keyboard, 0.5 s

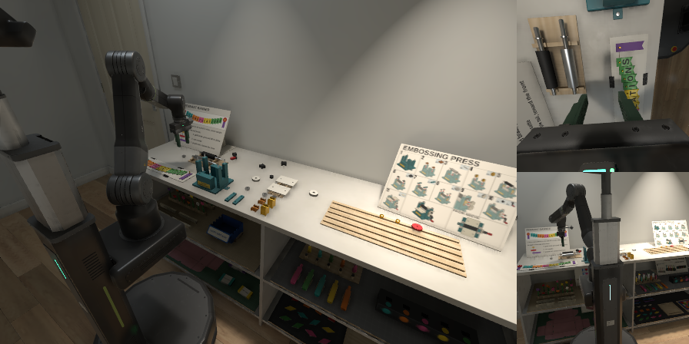R -411 498 1214, -1 100 1, -52 0 -85, 52. Base. Camera 654, 1 49 87, 100 -1 0

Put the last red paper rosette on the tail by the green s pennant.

> d109 r24 s46
